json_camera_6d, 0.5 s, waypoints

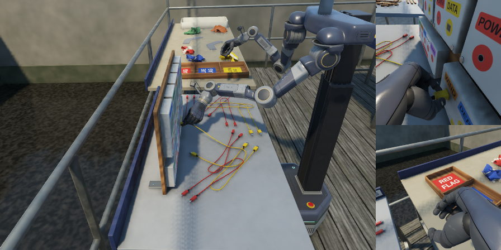R 256 -497 1853, -48 87 12, -61 -43 66, 26, tips 15 26 124, 21 67 126, 4 67 125, -12 68 122, -28 70 109. L -21 -12 1405, -64 65 40, 4 -49 87, 1, tips 14 -37 122, 15 -62 126, 7 -45 62, -11 -43 56, -22 -42 51. Base. Camera 809, -3 -85 -53
{"right": {"position": [0.256, -0.497, 1.853], "rotation": [-0.630, -0.243, -0.738, -0.611, -0.432, 0.663], "gripper": 0.026, "thumb": [0.015, 0.026, 0.124], "index": [0.021, 0.067, 0.126], "middle": [0.004, 0.067, 0.125], "ring": [-0.012, 0.068, 0.122], "little": [-0.028, 0.070, 0.109]}, "left": {"position": [-0.021, -0.012, 1.405], "rotation": [-0.765, -0.575, -0.291, 0.040, -0.494, 0.869], "gripper": 0.001, "thumb": [0.014, -0.037, 0.122], "index": [0.015, -0.062, 0.126], "middle": [0.007, -0.045, 0.062], "ring": [-0.011, -0.043, 0.056], "little": [-0.022, -0.042, 0.051]}, "base": [0.000, 0.000, 0.000]}

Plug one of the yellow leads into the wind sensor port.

{"right": {"position": [0.253, -0.496, 1.854], "rotation": [-0.630, -0.242, -0.738, -0.611, -0.432, 0.663], "gripper": 0.026, "thumb": [0.015, 0.026, 0.124], "index": [0.021, 0.066, 0.125], "middle": [0.004, 0.068, 0.125], "ring": [-0.012, 0.068, 0.122], "little": [-0.028, 0.071, 0.109]}, "left": {"position": [-0.022, -0.012, 1.404], "rotation": [-0.757, -0.587, -0.287, 0.056, -0.496, 0.867], "gripper": 0.000, "thumb": [0.014, -0.036, 0.122], "index": [0.015, -0.064, 0.126], "middle": [0.007, -0.045, 0.062], "ring": [-0.011, -0.044, 0.056], "little": [-0.021, -0.041, 0.052]}, "base": [0.000, 0.000, -0.001]}
